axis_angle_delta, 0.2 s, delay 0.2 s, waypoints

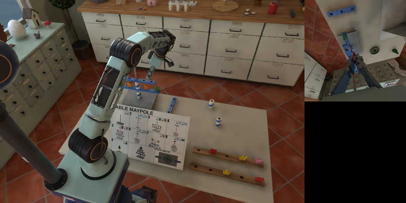R 613 -39 261, -1 41 -91, -100 0 1, 7. Base. Camera -293 -397 1065, 64 25 -72, 29 -95 -8

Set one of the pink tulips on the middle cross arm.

position: 3.3 4.7 -1.0; rotation: -0.75 -0.66 -0.05 0.6; gripper: 0.0
base: 0.0 0.0 0.0
